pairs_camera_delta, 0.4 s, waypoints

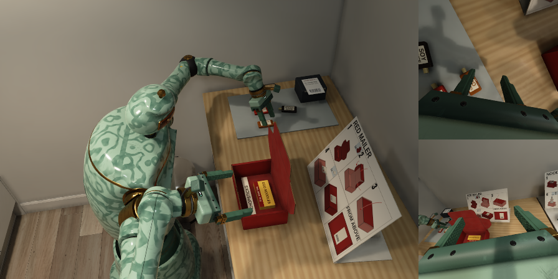R 70 132 958, 91 -10 41, 35 70 -62, 110. L 255 -89 1657, 38 81 44, -56 58 -59, 58. Base. Camera 1225, -8 -70 -71

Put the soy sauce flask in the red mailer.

R: position x=+0 y=+0 z=+0 | L: position x=+88 y=-73 z=+101 rotation rx=+0.4 ry=-13.5 rz=-17.0 grip=+4 | base forward=+0 left=+0 turn_left=+0.0
